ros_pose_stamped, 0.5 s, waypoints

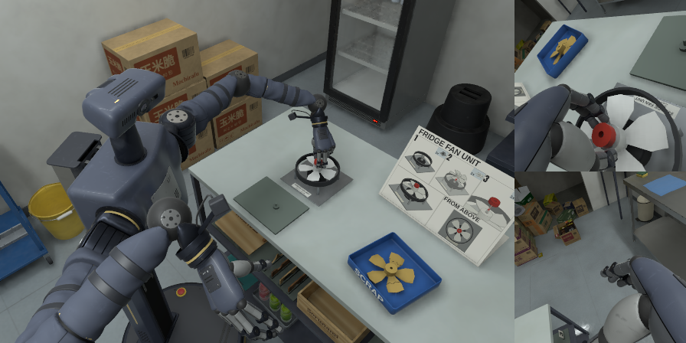R 469 -303 1320, 67 35 -66, 33 -93 -16, 96, tips 15 -12 123, 21 106 124, 4 106 125, -13 107 122, -28 104 102. L 479 522 904, -1 1 -100, -43 90 1, 33, tips 16 -23 125, 24 -70 125, 6 -71 125, -10 -41 56, -22 -42 51. Base. Camera 551 -647 1961, -19 70 -69, 97 23 -4
right_pose: {position: {x: 0.4692, y: -0.3026, z: 1.3201}, orientation: {x: -0.903, y: -0.120, z: -0.388, w: 0.141}}
right_gripper: {position: 0.0960}
right_thumb: {thumb_x: 0.0149, thumb_y: -0.0120, thumb_z: 0.1231}
right_index: {index_x: 0.0211, index_y: 0.1056, index_z: 0.1242}
right_middle: {middle_x: 0.0039, middle_y: 0.1063, middle_z: 0.1253}
right_ring: {ring_x: -0.0125, ring_y: 0.1067, ring_z: 0.1216}
right_little: {little_x: -0.0282, little_y: 0.1044, little_z: 0.1022}
left_pose: {position: {x: 0.4788, y: 0.5216, z: 0.9044}, orientation: {x: 0.220, y: -0.975, z: -0.004, w: 0.005}}
left_gripper: {position: 0.0334}
left_thumb: {thumb_x: 0.0156, thumb_y: -0.0226, thumb_z: 0.1245}
left_index: {index_x: 0.0241, index_y: -0.0705, index_z: 0.1255}
left_middle: {middle_x: 0.0060, middle_y: -0.0715, middle_z: 0.1254}
left_ring: {ring_x: -0.0102, ring_y: -0.0413, ring_z: 0.0564}
left_little: {little_x: -0.0220, little_y: -0.0416, little_z: 0.0508}
base: {forward: 0.0000, left: 0.0000, turn_left: 0.000}

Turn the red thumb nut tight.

right_pose: {position: {x: 0.4704, y: -0.3025, z: 1.3196}, orientation: {x: -0.903, y: -0.120, z: -0.388, w: 0.141}}
left_pose: {position: {x: 0.4784, y: 0.5218, z: 0.9052}, orientation: {x: 0.588, y: -0.809, z: 0.000, w: -0.001}}
left_gripper: {position: 0.0404}
left_thumb: {thumb_x: 0.0154, thumb_y: -0.0190, thumb_z: 0.1245}
left_index: {index_x: 0.0241, index_y: -0.0743, index_z: 0.1255}
left_middle: {middle_x: 0.0060, middle_y: -0.0744, middle_z: 0.1253}
left_ring: {ring_x: -0.0101, ring_y: -0.0404, ring_z: 0.0634}
left_little: {little_x: -0.0215, little_y: -0.0398, little_z: 0.0575}
base: {forward: -0.0001, left: 0.0000, turn_left: 0.001}
